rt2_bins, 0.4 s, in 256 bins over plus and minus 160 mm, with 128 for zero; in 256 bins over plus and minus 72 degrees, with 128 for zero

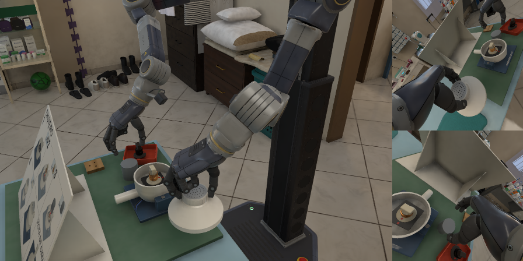R 531 -36 136, 0 0 -100, 100 -1 0, 68, tips 15 5 124, 24 88 126, 7 88 126, -10 40 65, -21 39 60. L 489 309 206, 0 0 -100, -82 57 0, 48, tips 15 -13 125, 23 -76 126, 6 -77 126, -10 -43 56, -22 -41 51. Base. Camera 717 772 666, -39 -76 -52, -88 47 -3

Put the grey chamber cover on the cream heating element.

0 131 116 91 128 128 128 75 128 128 128 128 128 128 128 128 128 128 128 129 128 128 128 128 128 128 128 128 128 167 128 128 128 128 128 128 128 128 128 128 128 128 128 128 128 128 128 128
